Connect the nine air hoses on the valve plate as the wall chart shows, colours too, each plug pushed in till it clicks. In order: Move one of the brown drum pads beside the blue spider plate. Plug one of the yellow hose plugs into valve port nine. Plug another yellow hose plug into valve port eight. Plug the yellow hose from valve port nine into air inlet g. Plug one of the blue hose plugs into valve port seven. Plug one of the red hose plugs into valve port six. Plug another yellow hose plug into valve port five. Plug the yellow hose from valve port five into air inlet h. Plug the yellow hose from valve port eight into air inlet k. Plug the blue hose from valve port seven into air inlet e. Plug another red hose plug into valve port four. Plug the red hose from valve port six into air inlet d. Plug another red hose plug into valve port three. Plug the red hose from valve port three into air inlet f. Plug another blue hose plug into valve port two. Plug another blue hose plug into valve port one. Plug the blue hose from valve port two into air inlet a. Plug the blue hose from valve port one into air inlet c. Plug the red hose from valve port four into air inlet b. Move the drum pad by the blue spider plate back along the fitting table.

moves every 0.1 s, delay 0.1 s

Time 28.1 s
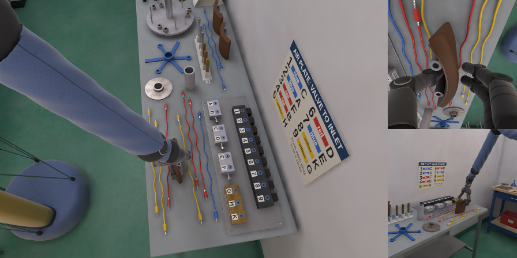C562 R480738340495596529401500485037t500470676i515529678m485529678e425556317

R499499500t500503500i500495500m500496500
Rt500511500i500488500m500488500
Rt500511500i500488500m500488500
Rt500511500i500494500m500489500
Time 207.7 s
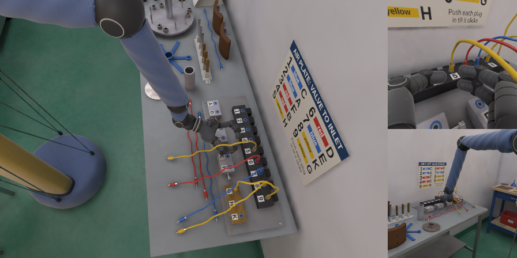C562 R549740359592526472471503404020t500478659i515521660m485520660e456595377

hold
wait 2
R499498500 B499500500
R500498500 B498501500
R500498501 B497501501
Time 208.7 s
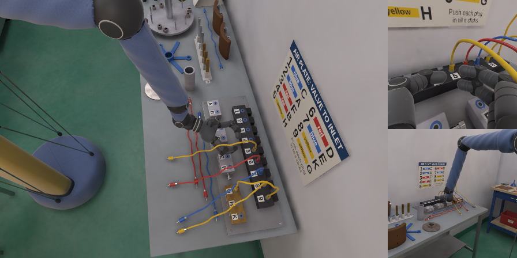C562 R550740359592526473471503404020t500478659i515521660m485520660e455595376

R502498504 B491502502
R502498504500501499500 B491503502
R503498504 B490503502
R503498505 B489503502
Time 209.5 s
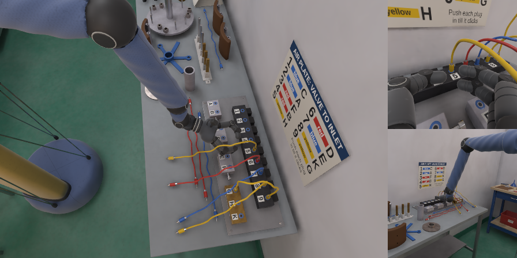C562 R550740359593526473471503404020t500478659i515521660m485520660e451597370

R504498506 B486504502
R505498506 B486504503
R506498508501501500500 B485504503
R506498508 B484505503
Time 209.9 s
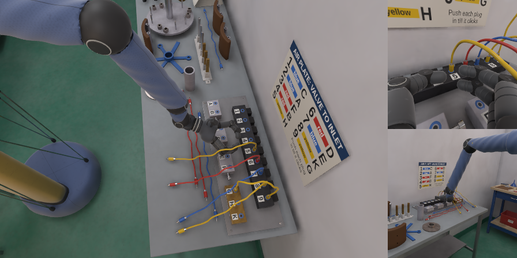C562 R550740359593526473471503404020t500478659i515521660m485520660e449599366

R505498508 B484505503
R505497508 B484505503
R506497507500501500500 B484505503
R506498507 B484505503
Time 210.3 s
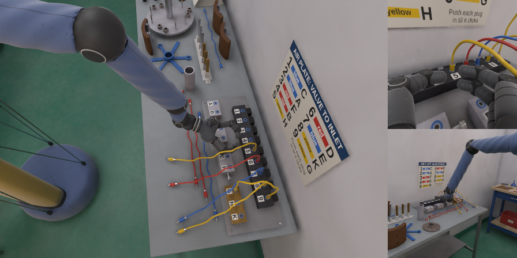C562 R550740360593526473471503404020t500478659i515521660m485520660e444601361

R506499508 B484505503
R506499509 B484504503
R505498508500501500500 B484504503
R505498507 B484505503
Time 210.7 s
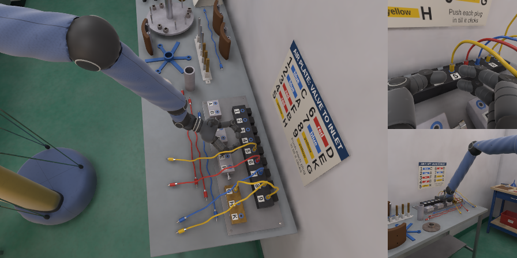C562 R550740360593526473471503404020t500478659i515521660m485520660e442602357

R505498507 B484505503
R505497507 B485505503
R505497508 B486504503
R505498508500501500500 B486504503
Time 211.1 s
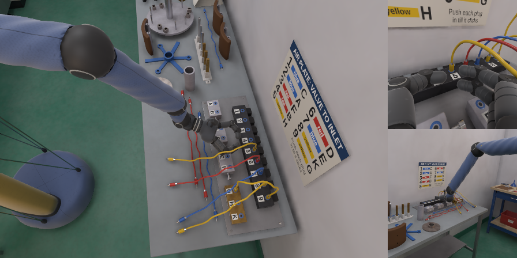C562 R550740359592526473471503404020t500478659i515521660m485520660e439604353

R505499507 B486504503
R504499506 B487504502
R504498505 B488504502
R503497505 B488504502
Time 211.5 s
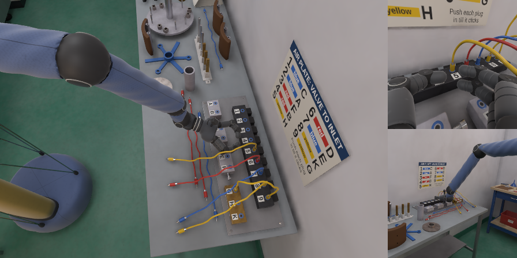C562 R550740360592526472471503404020t500478659i515521660m485520660e436607349

R503497506 B489503502
R503498505 B490503502
R503499504500501500500 B491503502
R502498503 B492502502
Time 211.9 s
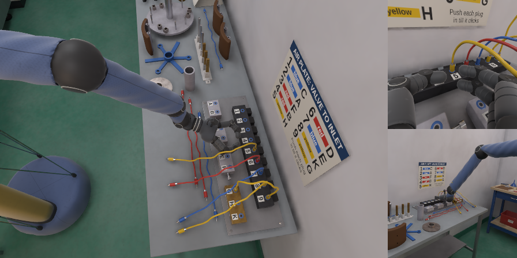C562 R550740360592526473471503404020t500478659i515521660m485520660e433609345

R502497503 B493502501
R501498502 B493502501
R500498501 B494502501
R500498501 B496501501
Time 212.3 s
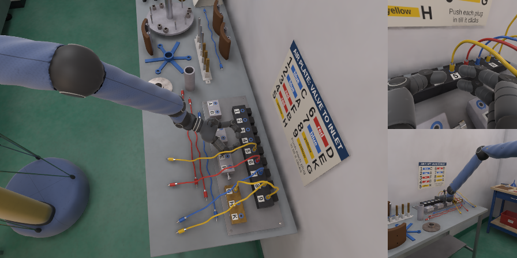C562 R550740359592526472471503404020t500478659i515521660m485520660e432610343

R500498501 B497501501
R500498501
B499500500
hold
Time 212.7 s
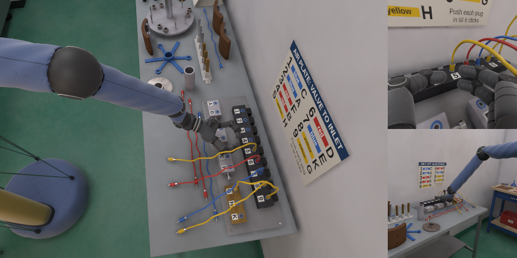C562 R550740360592526473471503404020t500478659i515521660m485520660e432610343

hold
hold
R491495513498502504500
R484493527496503508500
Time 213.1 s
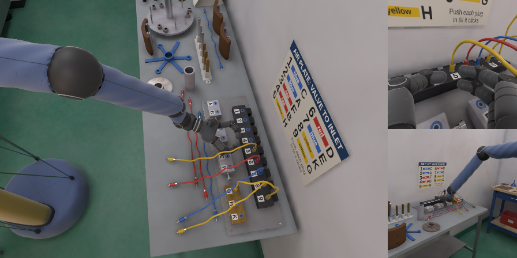C562 R549740360592527472471502404020t500478659i515521660m485520660e432610343

R479489532495503510500
R476485530495502512500
R473475519497499513500
R471467507499496515500
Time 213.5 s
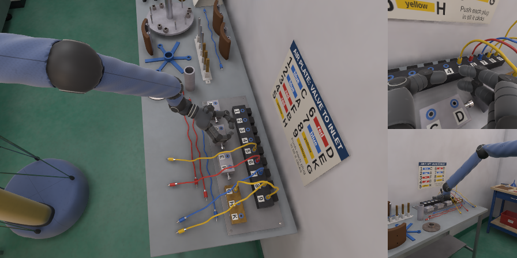C562 R541737372587537468469492405020t500478659i515521660m485520660e432606344

R471465494501494515500
R472465486502494514500e496432499
R473472476502493515500e492435498
R474478467503493516500
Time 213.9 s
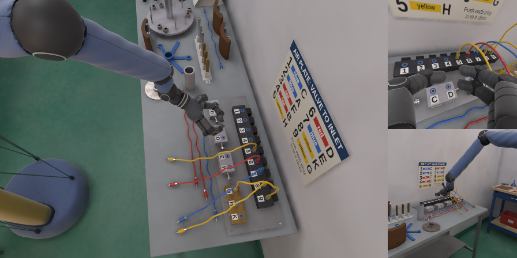C562 R529724372580554475479487403020t500478659i515521660m485520660e432576344

R475485459503493516500
R476491455502494516500
R478497454503495515500
R480501453503495514500
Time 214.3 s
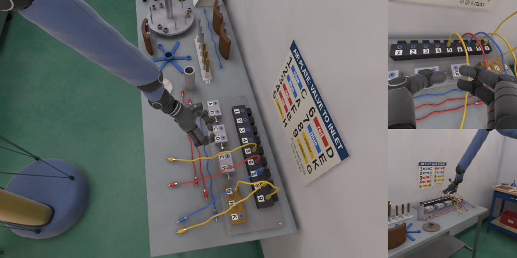C562 R517718354567573486493487401020t500478659i515521660m485520660e425548345

R482504452502495514500
R482505453502495513500
R481505453502495512500
R481506452502495512500
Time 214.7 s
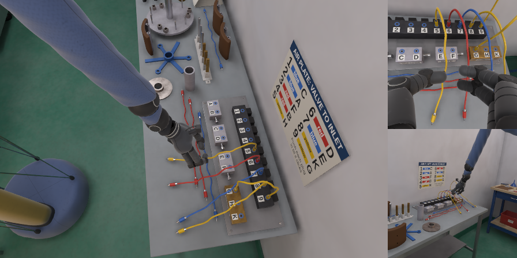C562 R510721336554584492502489401020t500478659i515521660m485520660e424544345

R481507453501495511500e504513492
R481508454501495511500
R480508454501495511500
R480509455500495510500
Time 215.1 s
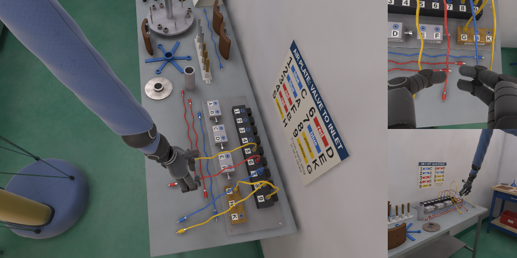C562 R501725316540592497511492401020t500478659i515521660m485520660e424545343

R480510455499495509500
R480510455499495509500
R479511457500495509500
R480511458500495508500
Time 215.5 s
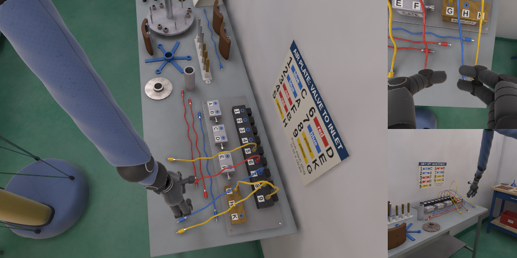C562 R492730297526596499520494402020t500478659i515521660m485520660e427553341

R481512459500494508500
R481513459499494509500
R482517464499495509500
R484523470500495508500
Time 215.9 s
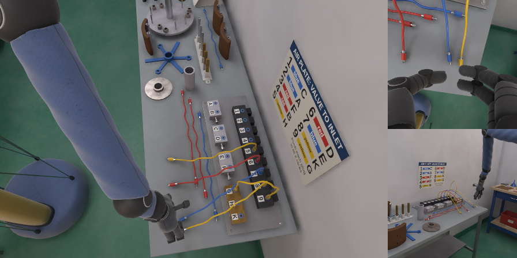C562 R484736278513599500529496404020t500478659i515521660m485520660e430567339

R489527481500496507500
R495528492500498505500
R498520498
R498508500
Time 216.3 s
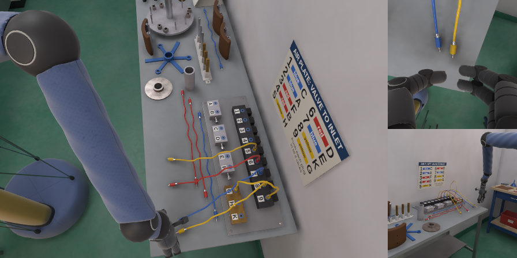C562 R479748269502600501534500406020t500478659i515521660m485520660e431584336

R499498501
hold
R499498501
hold
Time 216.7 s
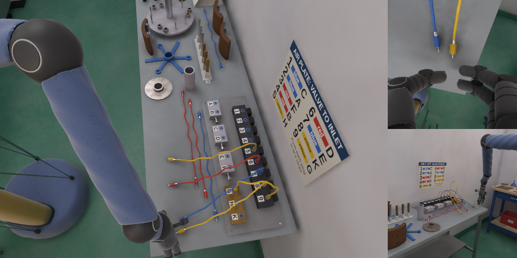C562 R479750269502600501534500406020t500478659i515521660m485520660e432586335

hold
R500500501
R500500501
hold
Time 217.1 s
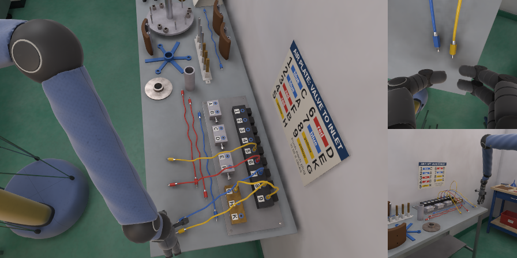C562 R479751269502600501534500406020t500478659i515521660m485520660e432586335

hold
R508503504501494498500t500496500i500503500m500504500
R517508507501487497500i500504500
R520511508502485497500
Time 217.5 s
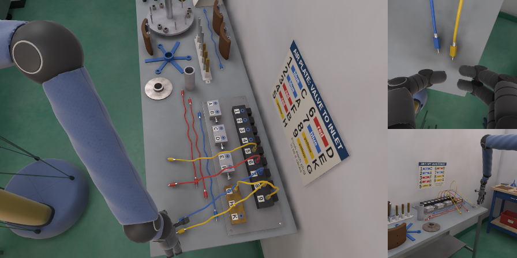C562 R482752270504600502540500409023t500476659i515522660m485522660e432590335

R520510508502487496500
R514510506501492497500
R508510504
R503510502
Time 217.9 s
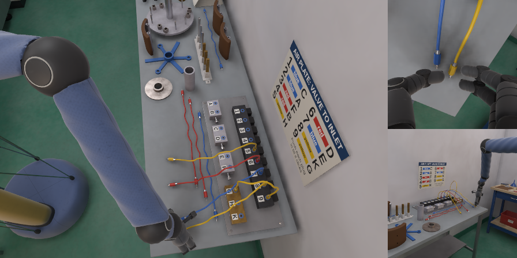C562 R489757273507600505554500416028t500474659i515525660m485524660e431596334

R500509500
R499506500
R499503500
R499501501
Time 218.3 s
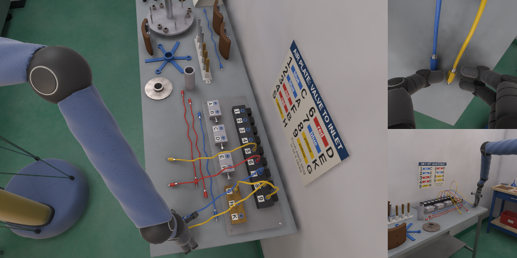C562 R490762273507600505554500416028t500474659i515525660m485524660e431600333

hold
hold
hold
hold
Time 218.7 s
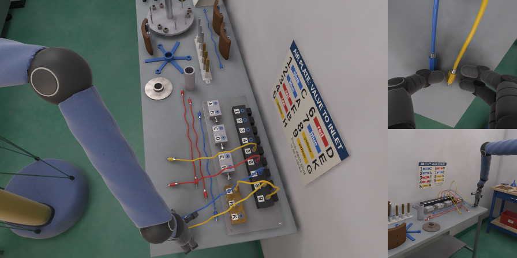C562 R490762273507600505554500416028t500474659i515525660m485524660e431601333

hold
R498497500
hold
hold
hold
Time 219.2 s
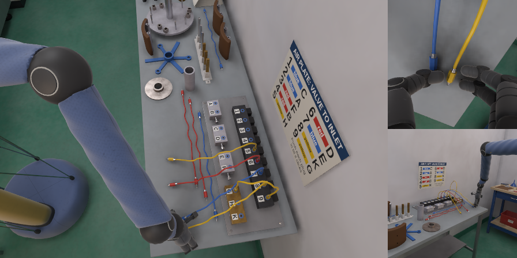C562 R490762273507600505554500416028t500474659i515525660m485524660e431600333

hold
R499497501503503495500t500507500i500495500m500495500
R498495501505505491500
R498495501504504493500
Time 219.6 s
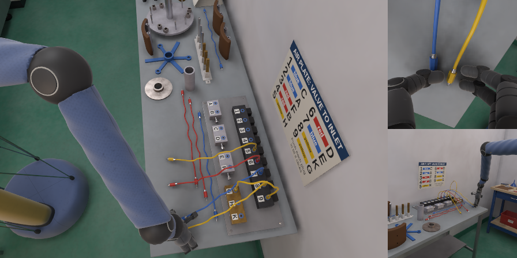C562 R490762273512599507552500414023t500477659i515523660m485522660e431600333

Rt500503500i500495500m500495500
Rt500502500i500495500m500495500
Rt500502500i500495500
Rt500503500i500495500m500495500
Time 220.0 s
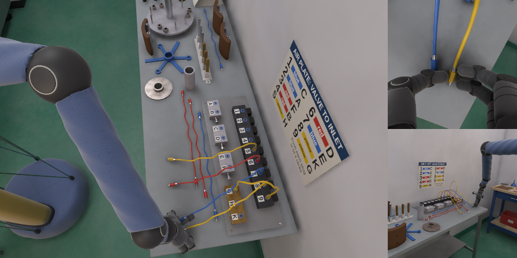C562 R490761274516598509550500413013t500481659i515518660m485517660e431600333

R499498500t500504500i500495500m500495500
Ri500495500
Rt500499499i500495500m500501500
Rt500501498i500499499m500499499
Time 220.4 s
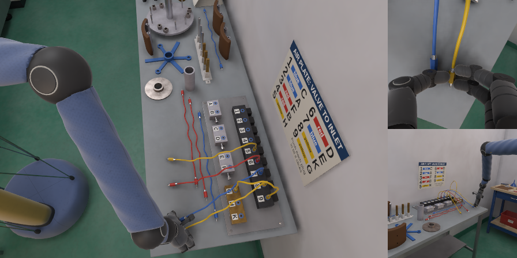C562 R490761273516598509550500413006t500484659i515512660m485513660e431600333

Rt500505497i500498498m500496498
R499494501t500508496i500497497m500493497
R499490501t500509495i500495497
R499484500i500494497m500492496
